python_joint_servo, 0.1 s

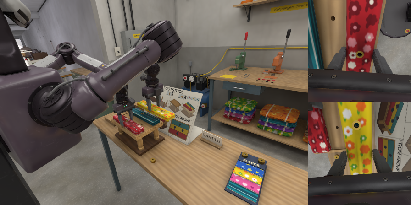R joints 122 32 -121 95 -72 26 -105, 520 -163 231, 1 5 -100, 97 -26 -1, 55. L joints 113 6 -116 99 -63 19 77, 430 -24 152, 0 0 -100, -96 26 0, 55. Torso joints 779. Base. Camera -83 -604 589, 74 54 -41, 55 -83 -10
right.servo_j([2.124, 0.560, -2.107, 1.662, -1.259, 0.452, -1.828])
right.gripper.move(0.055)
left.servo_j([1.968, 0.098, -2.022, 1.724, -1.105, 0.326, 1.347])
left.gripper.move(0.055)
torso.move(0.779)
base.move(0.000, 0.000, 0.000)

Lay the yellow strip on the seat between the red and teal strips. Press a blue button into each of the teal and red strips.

right.servo_j([2.124, 0.560, -2.106, 1.663, -1.259, 0.452, -1.828])
right.gripper.move(0.042)
left.servo_j([1.967, 0.097, -2.023, 1.723, -1.105, 0.326, 1.347])
left.gripper.move(0.066)
